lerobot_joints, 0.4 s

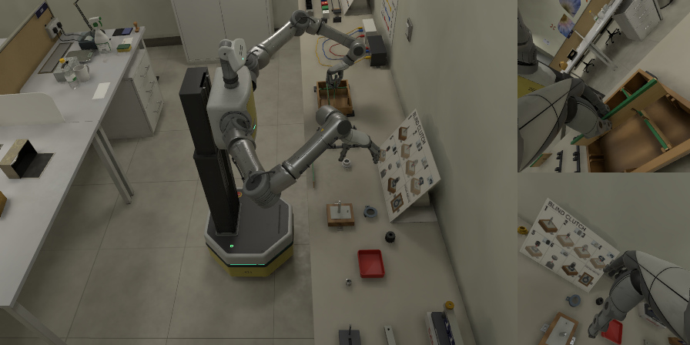R joints 58 89 -25 104 -95 85 -149, 560 -380 341, 0 0 -100, 100 0 0, 104, tips 9 -10 133, 25 112 135, 6 113 135, -11 113 131. L joints 88 71 -111 72 -50 101 4, 527 408 107, -4 -21 -98, 100 1 -4, 1, tips 17 -40 134, 25 -56 135, 7 -58 135, -12 -47 60. Torso joints 653. Base. Camera 384 -1489 1445, -13 68 -72, 99 7 -11
{"right_j1.pos": 57.7, "right_j2.pos": 88.7, "right_j3.pos": -24.9, "right_j4.pos": 103.7, "right_j5.pos": -95.1, "right_j6.pos": 85.0, "right_j7.pos": -149.3, "right_grip.pos": 100, "right_thumb_x.pos": 8.8, "right_thumb_y.pos": -9.9, "right_thumb_z.pos": 133.1, "right_index_x.pos": 24.9, "right_index_y.pos": 112.2, "right_index_z.pos": 134.9, "right_middle_x.pos": 6.5, "right_middle_y.pos": 112.7, "right_middle_z.pos": 135.3, "right_ring_x.pos": -11.4, "right_ring_y.pos": 113.1, "right_ring_z.pos": 131.3, "left_j1.pos": 87.5, "left_j2.pos": 71.4, "left_j3.pos": -111.0, "left_j4.pos": 72.3, "left_j5.pos": -49.6, "left_j6.pos": 101.2, "left_j7.pos": 3.7, "left_grip.pos": 1, "left_thumb_x.pos": 16.8, "left_thumb_y.pos": -40.1, "left_thumb_z.pos": 134.2, "left_index_x.pos": 25.3, "left_index_y.pos": -55.9, "left_index_z.pos": 135.1, "left_middle_x.pos": 7.1, "left_middle_y.pos": -58.4, "left_middle_z.pos": 135.1, "left_ring_x.pos": -11.5, "left_ring_y.pos": -47.0, "left_ring_z.pos": 60.1, "t1.pos": 653.2, "forward.pos": 0.0, "left.pos": 0.0, "turn_left.pos": 0.0}

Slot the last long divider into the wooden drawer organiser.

{"right_j1.pos": 57.7, "right_j2.pos": 88.7, "right_j3.pos": -24.9, "right_j4.pos": 103.7, "right_j5.pos": -95.1, "right_j6.pos": 85.0, "right_j7.pos": -149.3, "right_grip.pos": 100, "right_thumb_x.pos": 8.8, "right_thumb_y.pos": -9.9, "right_thumb_z.pos": 133.1, "right_index_x.pos": 24.9, "right_index_y.pos": 112.2, "right_index_z.pos": 134.9, "right_middle_x.pos": 6.5, "right_middle_y.pos": 112.7, "right_middle_z.pos": 135.4, "right_ring_x.pos": -11.4, "right_ring_y.pos": 113.0, "right_ring_z.pos": 131.4, "left_j1.pos": 86.8, "left_j2.pos": 70.9, "left_j3.pos": -110.7, "left_j4.pos": 69.7, "left_j5.pos": -47.6, "left_j6.pos": 101.6, "left_j7.pos": 4.4, "left_grip.pos": 0, "left_thumb_x.pos": 13.9, "left_thumb_y.pos": -51.3, "left_thumb_z.pos": 131.0, "left_index_x.pos": 23.6, "left_index_y.pos": -48.8, "left_index_z.pos": 132.3, "left_middle_x.pos": 6.7, "left_middle_y.pos": -55.1, "left_middle_z.pos": 133.7, "left_ring_x.pos": -11.6, "left_ring_y.pos": -47.1, "left_ring_z.pos": 60.2, "t1.pos": 653.2, "forward.pos": 0.0, "left.pos": 0.0, "turn_left.pos": 0.0}
